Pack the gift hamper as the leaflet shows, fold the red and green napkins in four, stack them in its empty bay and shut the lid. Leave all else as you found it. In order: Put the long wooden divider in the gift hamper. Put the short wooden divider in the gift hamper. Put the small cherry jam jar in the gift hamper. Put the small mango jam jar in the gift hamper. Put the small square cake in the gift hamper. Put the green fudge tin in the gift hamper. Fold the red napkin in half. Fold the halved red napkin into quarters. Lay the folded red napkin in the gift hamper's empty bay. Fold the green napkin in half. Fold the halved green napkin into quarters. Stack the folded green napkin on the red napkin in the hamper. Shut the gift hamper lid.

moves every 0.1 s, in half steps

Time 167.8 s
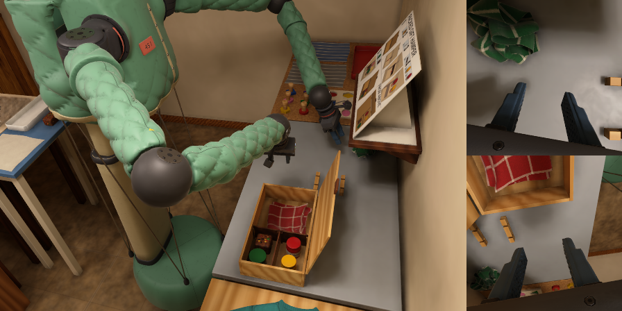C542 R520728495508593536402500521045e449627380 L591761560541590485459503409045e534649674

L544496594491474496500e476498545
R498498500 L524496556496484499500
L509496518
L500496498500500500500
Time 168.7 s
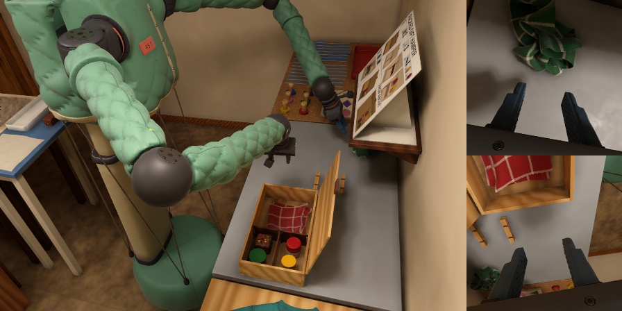C542 R520728495508593536402500521045e449627380 L597761573544589486471500404045e529648682

L495498497
R496498499
hold
hold
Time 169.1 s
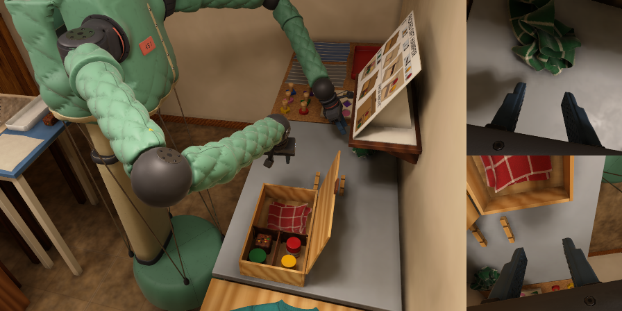C542 R520728495508593536402500521045e449627380 L597761573544589486470500404045e530648682

L524506498498500490496
L553516497496500483492
L561522497495498479500
L561522495493498479500
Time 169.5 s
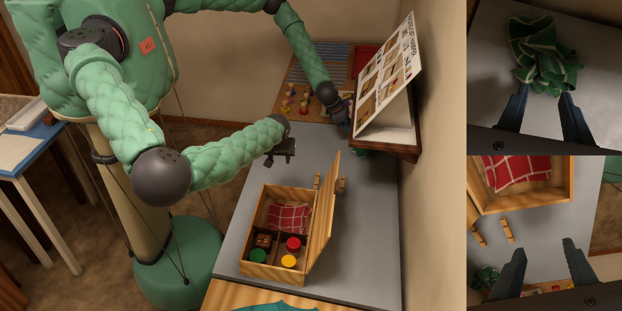C542 R520728495508593536402500521045e449627380 L608765572555582484471500404037e530653679

L548524494494500485500
L536522495498500490500
L528522495
L523524492
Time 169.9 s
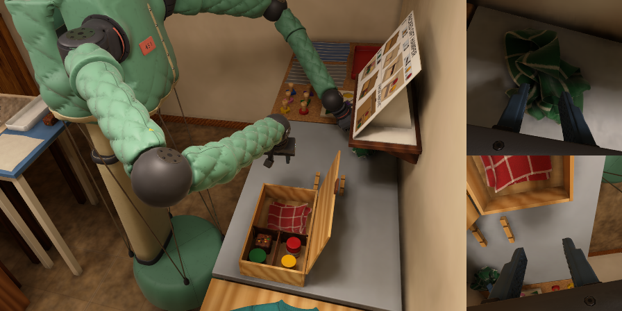C542 R520728495508593536402500521045e449627380 L616771571559579482471500404037e530659675

L519524493
L517524496500500500481
L509514496
L500500498500500500490
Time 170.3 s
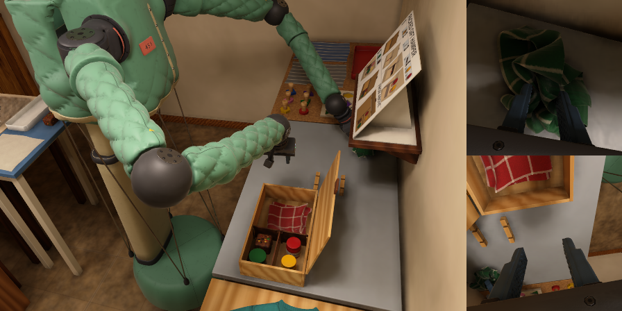C542 R520728495508593536402500521045e449627380 L619776570559579482471500404021e531662671

L496494501500500500490
L497494503500500500491
L497494503502500500490
L496494501501500498490
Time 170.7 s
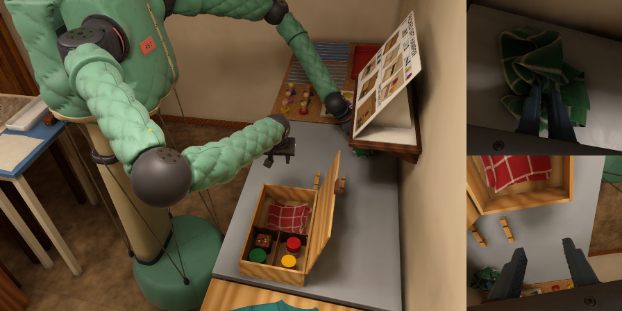C542 R520728495508593536402500521045e449627380 L619775570559579482471500404010e531661671

L498496499500500498495
L498498499500500500494
L498496499500500500487
hold
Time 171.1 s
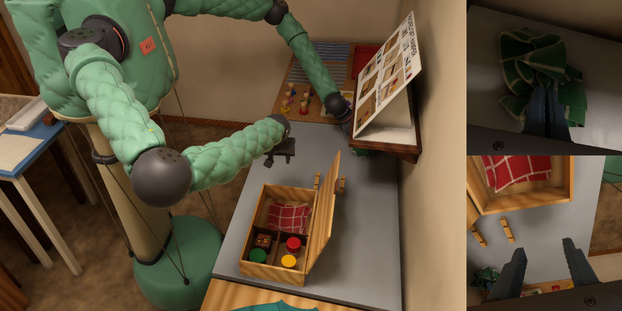C542 R520728495508593536402500521045e449627380 L619775570559578482471500404002e531661671

hold
hold
hold
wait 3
L484476504
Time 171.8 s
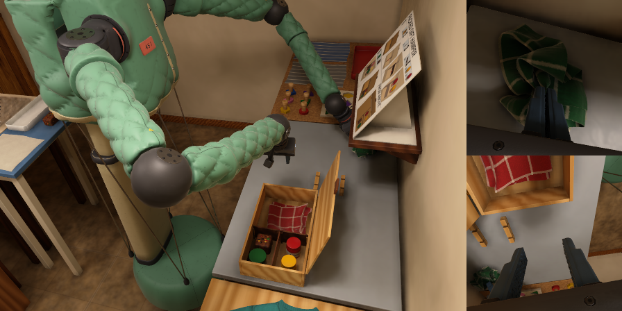C542 R520728495508593536402500521045e449627380 L619775570559578482471500404002e531662671

L471456509
L464448511e500474518
L457452511500500502500
L439452511502500510500
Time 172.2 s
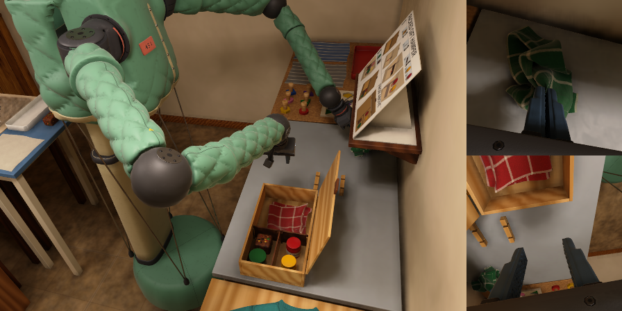C542 R520728495508593536402500521045e449627380 L612765572559579482471500404002e529656678

L418452512504500516500
L404452511505500519500
L398452513505500521500
L399448508508500523500
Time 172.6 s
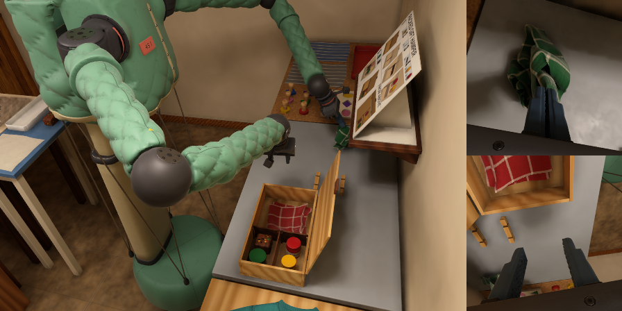C542 R520728495508593536402500521045e449627380 L593755575549586485471500404002e526648688

L403440501508500523500e503460512
L414432492505502521500e507458504
L422424486505500521500
L429418480507500521500
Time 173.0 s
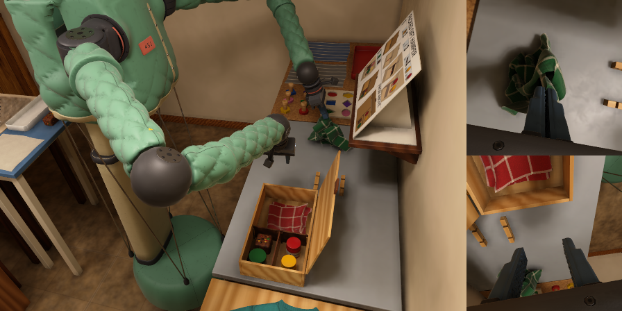C542 R520728495508593536402500521045e449627380 L575742574535593489471499404002e525639692

L434412475507500519500
L436410473507500519500
L438406472505500519500
L441406471505500519500e522462474
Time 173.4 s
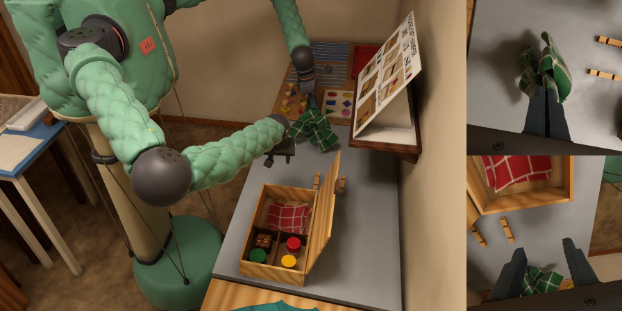C542 R520728495508593536402500521045e449627380 L561723569522597493471500404002e527631692

L441404469506500517500
L445404468506500515500
L446402466504500516500
L448400465504500516500
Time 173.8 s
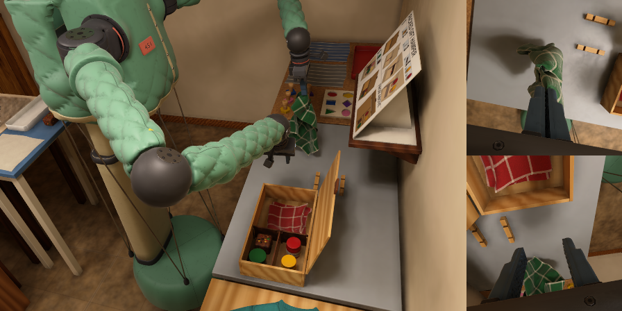C542 R520728495508593536402500521045e449627380 L550703563511599496471500404002e530623688

L449402467503500514500e525458461
L451404467505500513500
L453408468505500513500
L468440479
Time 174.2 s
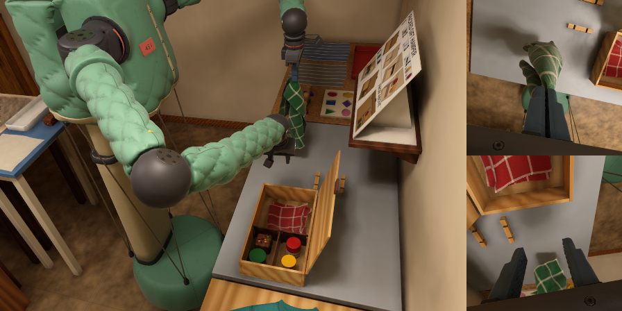C542 R520728495508593536402500521045e449627380 L540683556501600500471500404002e535614681

L486476493
hold
hold
hold
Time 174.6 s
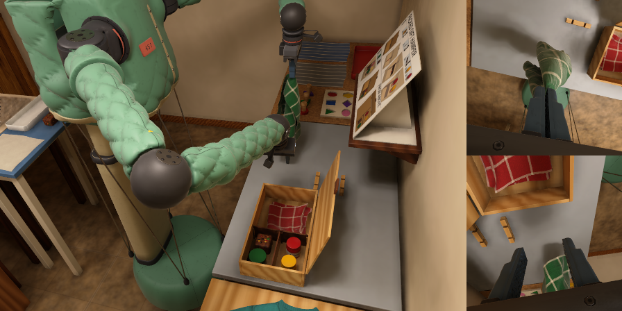C542 R520728495508593536402500521045e449627380 L538680555500600500471500404002e535613681

hold
L498498500
L500500500
hold
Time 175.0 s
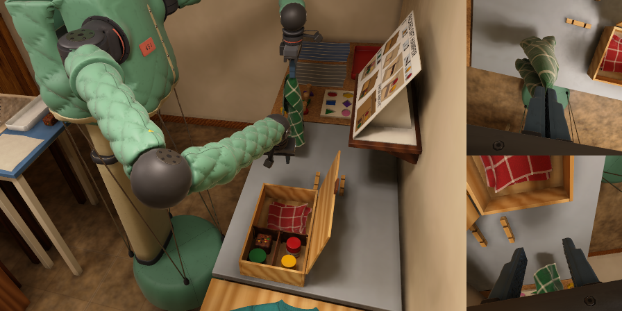C542 R520728495508593536402500521045e449627380 L539681555500600500471500404002e535613681

L498498500
hold
hold
hold
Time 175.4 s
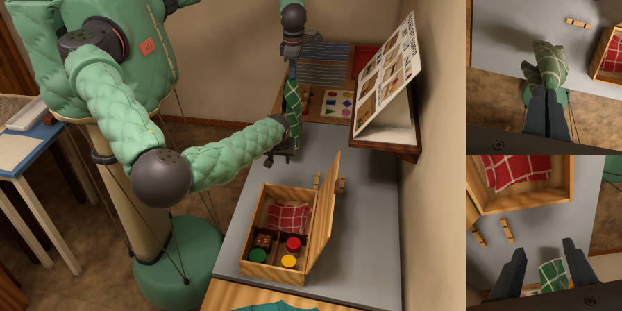C542 R520728495508593536402500521045e449627380 L539681555500600500471500404002e535613681

hold
hold
hold
hold
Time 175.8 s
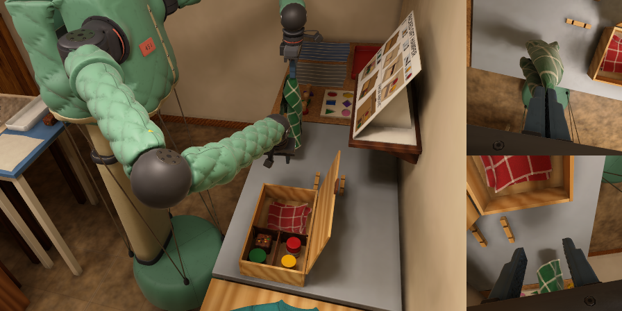C542 R520728495508593536402500521045e449627380 L539681555500600500471500404002e535613681

hold
hold
hold
hold
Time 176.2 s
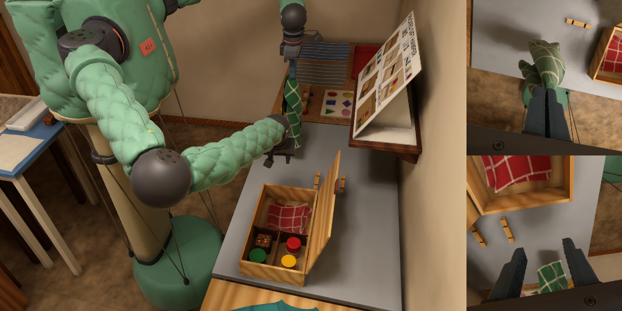C542 R520728495508593536402500521045e449627380 L539681555500600500471500404002e535613681

hold
hold
hold
hold
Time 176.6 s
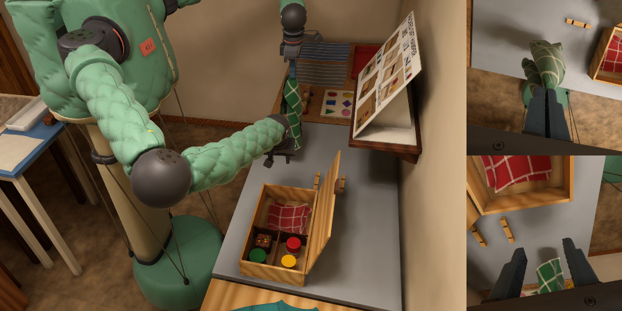C542 R520728495508593536402500521045e449627380 L539681555500600500471500404002e535613681

hold
hold
hold
hold
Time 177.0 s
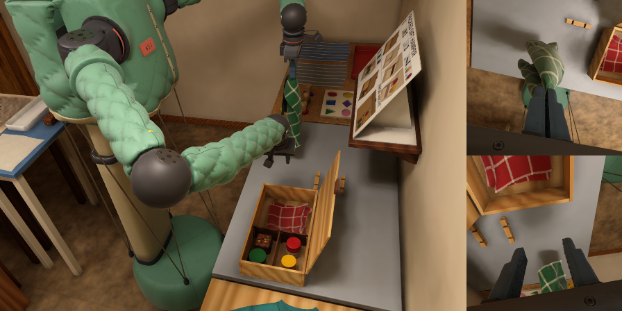C542 R520728495508593536402500521045e449627380 L539681555500600500471500404002e535613681

hold
hold
hold
hold
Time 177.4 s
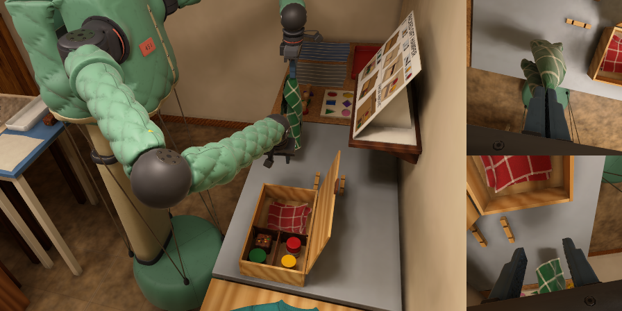C542 R520728495508593536402500521045e449627380 L539681555500600500471500404002e535613681

hold
hold
hold
hold
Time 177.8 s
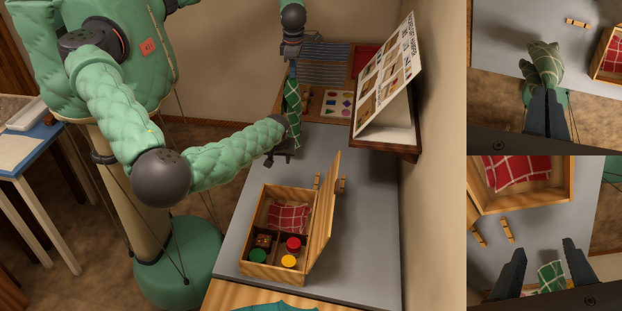C542 R520728495508593536402500521045e449627380 L539681555500600500471500404002e535613681

hold
hold
hold
hold
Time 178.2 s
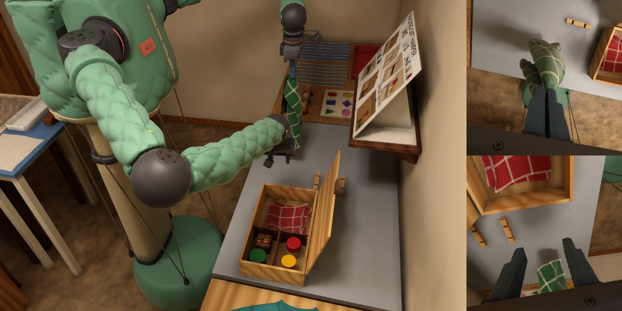C542 R520728495508593536402500521045e449627380 L539681555500600500471500404002e535613681

hold
hold
hold
hold
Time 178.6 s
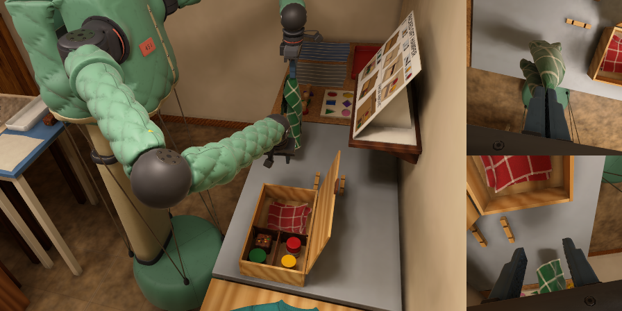C542 R520728495508593536402500521045e449627380 L539681555500600500471500404002e535613681

hold
hold
hold
hold
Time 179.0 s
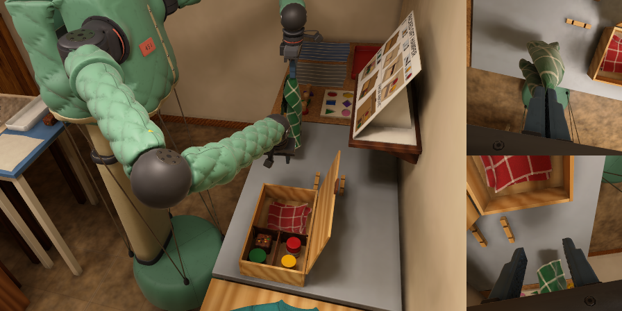C542 R520728495508593536402500521045e449627380 L539681555500600500471500404002e535613681

hold
hold
hold
hold
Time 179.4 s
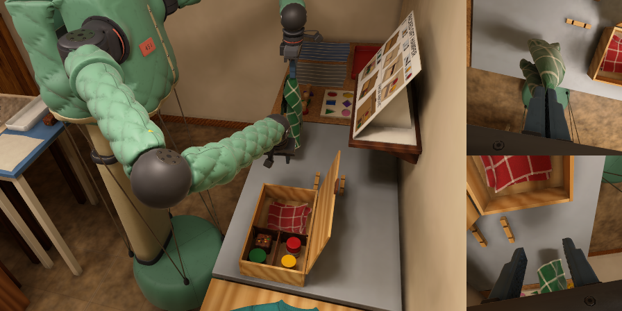C542 R520728495508593536402500521045e449627380 L539681555500600500471500404002e535613681

hold
hold
hold
hold
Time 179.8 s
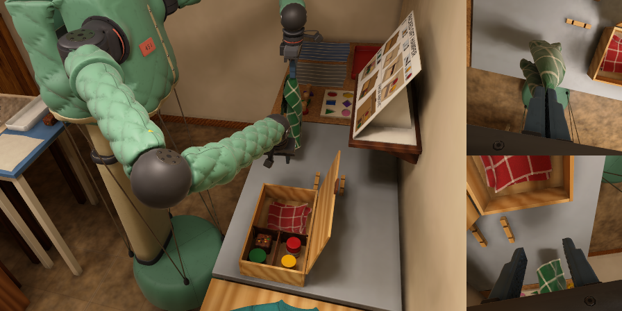C542 R520728495508593536402500521045e449627380 L539681555500600500471500404002e535613681

hold
hold
hold
hold
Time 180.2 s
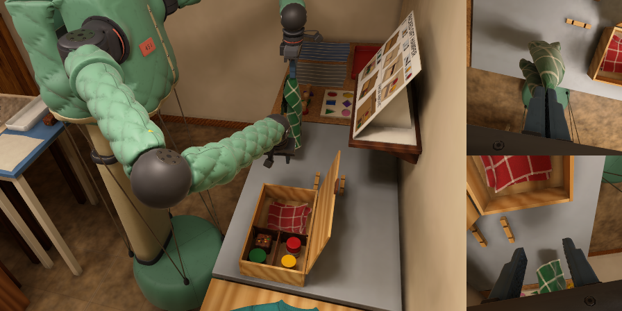C542 R520728495508593536402500521045e449627380 L539681555500600500471500404002e535613681

hold
hold
hold
hold
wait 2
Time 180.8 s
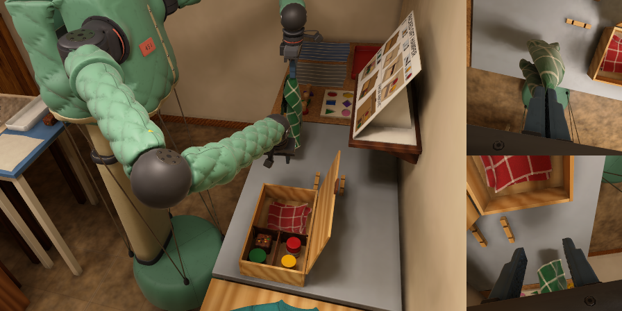C542 R520728495508593536402500521045e449627380 L539681555500600500471500404002e535613681

L514526474
L530556447
L537570439
L535568450e527532442
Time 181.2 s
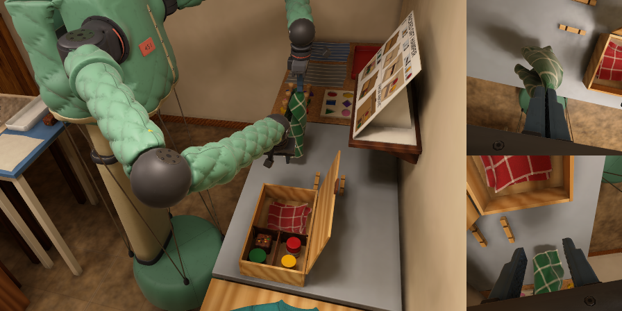C542 R520728495508593536402500521045e449627380 L545693545499600500471500404002e540618671

L524564482
L514558515
L509554537
L509550545
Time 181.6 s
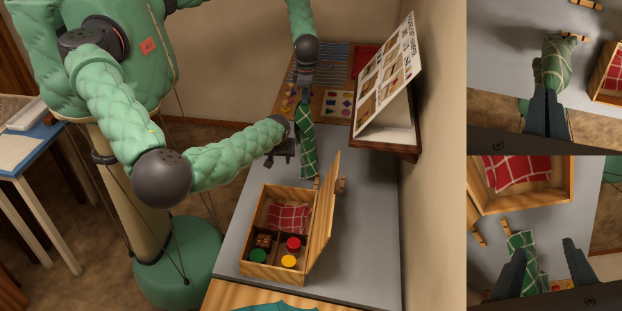C542 R520728495508593536402500521045e449627380 L549704547500600500471500404002e540624671

L513550552
R501502506500504500500 L516550558
R514522534494522501500 L518546566
R526544564487542505503 L519540569e474508546
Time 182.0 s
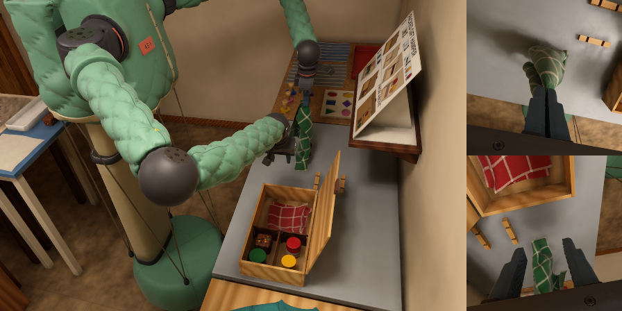C542 R522732500511594532405500532045e452629382 L553716561500600500471500404002e534628680

R530554579485552508500 L522540573
R531554583485554508500 L522540575
R528552582485554508500e592558591 L518538572
R526552580486554510500e588558596 L515538570
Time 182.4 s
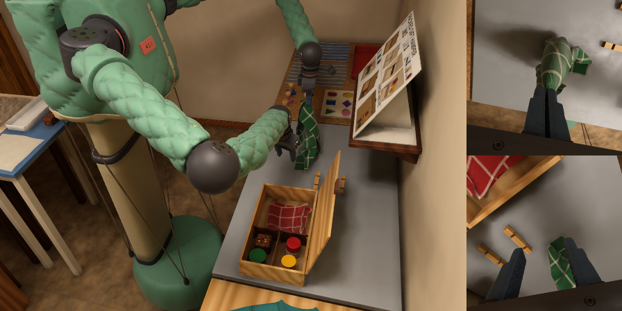C542 R528742515514597518422500562048e472640398 L557725575500600500471500404002e527629691

R524552579488554511500e578564600 L517538570
R523552577491554513500e568566601 L519538569
R525552576491554513500e560564603 L519536567
R524554581491554515500e553568608 L516536564
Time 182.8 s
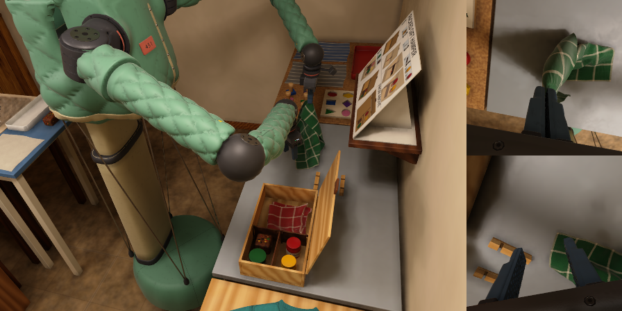C542 R535756534508600504457500590048e486653419 L562735592500600500471500404002e520631700

R524552581494554516500e543570607 L510522539
R523548575497552513500e533564599 L501506514
R511528545498532507500
hold
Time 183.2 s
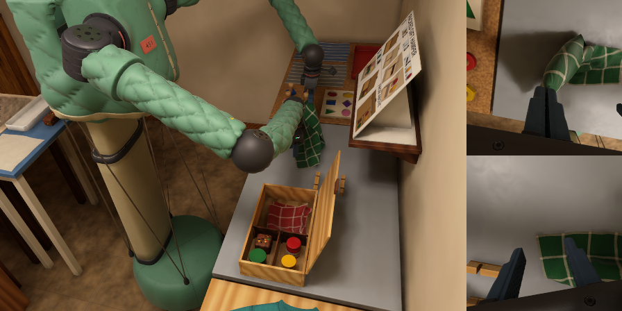C542 R539765547500600500485500599048e493665437 L564737596500600500471500404002e518631703

R497496497
hold
hold
hold
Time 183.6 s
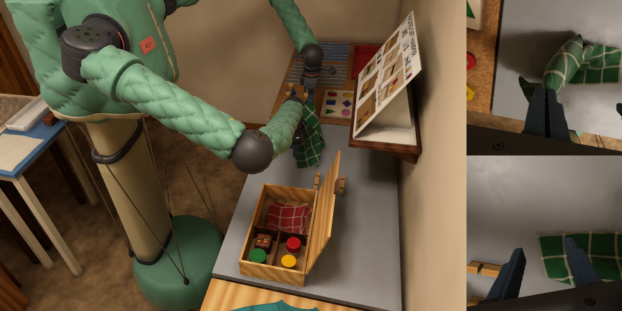C542 R538764547500600500486500599048e493665437 L563737595500600500471500404002e518631703

R500498500
hold
hold
R498496499
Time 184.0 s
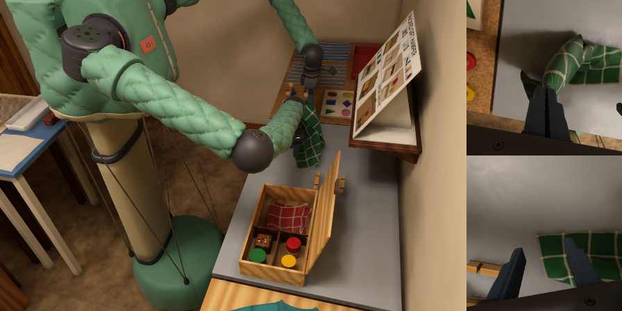C542 R539765547500600500485500599048e493665438 L563737596500600500471500404002e518631703

hold
hold
hold
hold
hold
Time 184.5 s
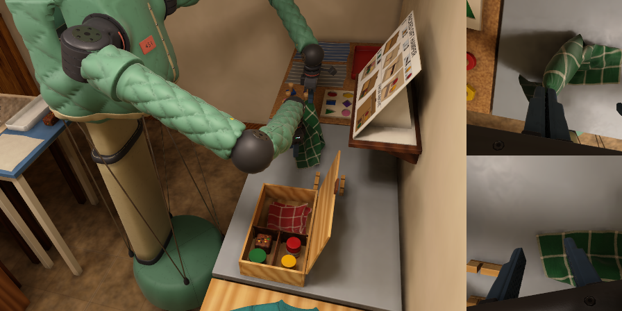C542 R539764547500600500485500599048e493665438 L563737596500600500471500404002e518631703

hold
hold
hold
hold
R517538496504512501491
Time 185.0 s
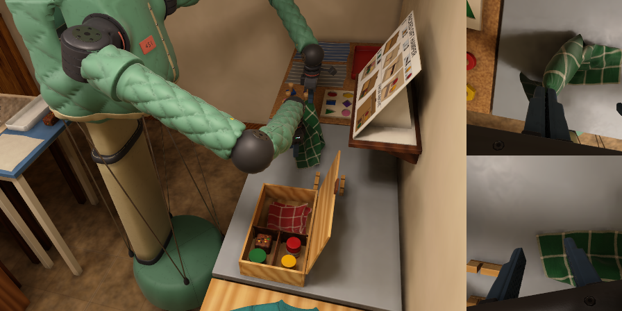C542 R539765547500600500486500599048e493665438 L563737596500600500471500404002e518631703

R535578493507522502487
R533590492506520501500e487560532
R525574494504514499500e494544532
R511550495
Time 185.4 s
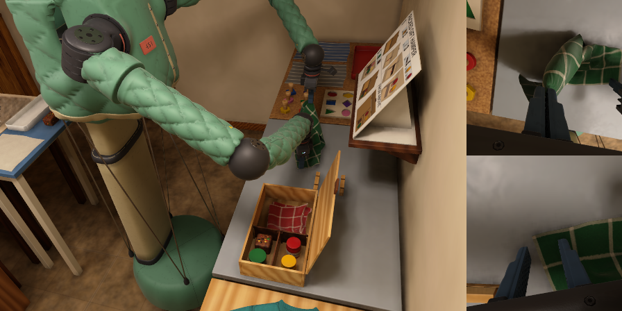C542 R546783546499600504500496600035e490675442 L564737596500600500471500404002e518631703

R500530498500502500491
R497512503
R498502507500500498491
R499500511
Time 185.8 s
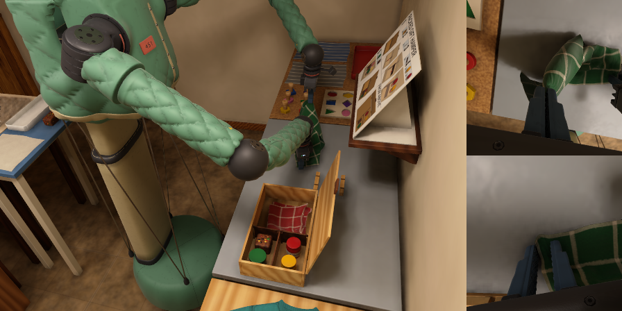C542 R546786547500600503500497600017e490678444 L563737596500600500471500404002e518631703

R498500509502500500491
R498500509
R498500509500500500495
R496500509500500500495
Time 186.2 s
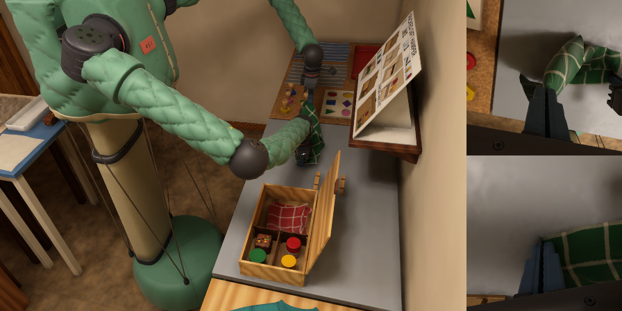C542 R546786549499600504500496600002e490678446 L563737596500600500471500404002e518631703

R496500507
R497500505
hold
hold
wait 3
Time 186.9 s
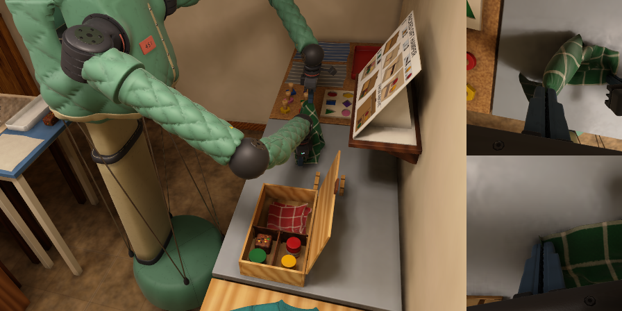C542 R546786550499600504500496600002e491679446 L563737596500600500471500404002e518631703

R498482492 L500490502
R499464486 L504482507
R500444482500498500500e508470482 L507474513
R499432480e509462477 L508470517500498500500
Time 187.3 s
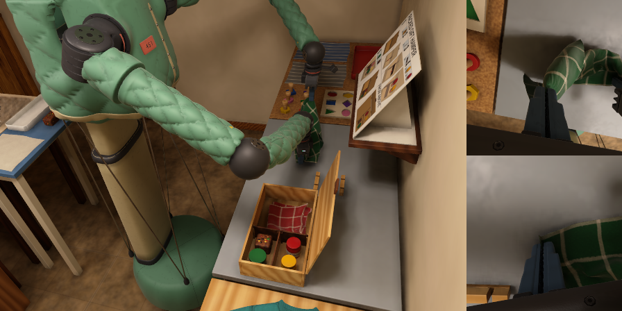C542 R546779548499600504499496600002e491675443 L565734597500600500471500404002e517630704

R501420477500498500500e508458473 L509466518
R498416476500498502500e505460472 L509466518500498500500
R502410475e505456472 L511466518500496500500
R502410475500496500500e506454476 L513468518
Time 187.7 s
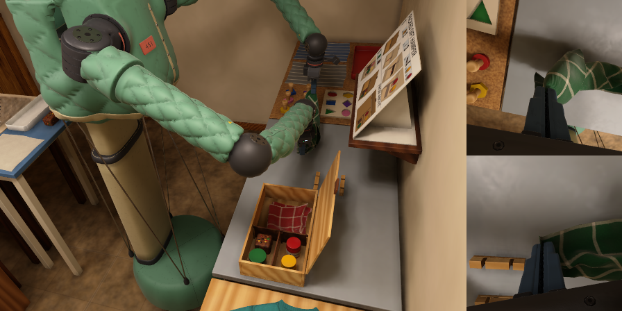C542 R547764544499600505498495600002e492665435 L567728601500600500473500404002e514627707

R503408479e507454478 L512470516500498500500
R503408481500498500500e505458480 L510472514500498500500
R503408481500498502500e505454480 L507472513
R504408483e507454486 L507472511500498500500
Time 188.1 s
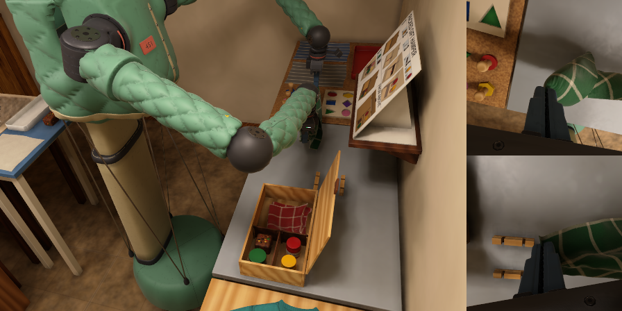C542 R548743539499600505496495600002e492654428 L570722605500600499475499403002e512625710

R504406484500498500500e507454488 L506474509500496500500
R507404486e508454490 L506474509
R508402490500496500500e509454494 L505476505502498500500
R506416490e507462496 L505482503502498500500
